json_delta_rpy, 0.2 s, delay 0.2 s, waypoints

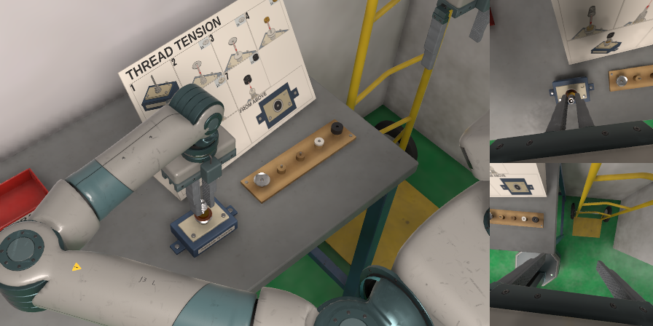R 439 -380 240, 0 0 -100, 0 -100 0, 128. L 503 182 94, 0 0 -100, 6 -100 0, 19. Base. Camera -94 526 1097, 49 -37 -79, -59 -81 1

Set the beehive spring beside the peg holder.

{"right": {"position": {"x": 0.3, "y": -0.1, "z": 0.3}, "rotation": {"roll": 0.0, "pitch": -0.1, "yaw": 0.0}}, "left": {"position": {"x": 2.8, "y": -27.5, "z": 29.5}, "rotation": {"roll": -0.1, "pitch": -0.1, "yaw": 0.0}, "grip": 0.00}, "base": {"forward": 0.1, "left": -0.1, "turn_left": 0.0}}
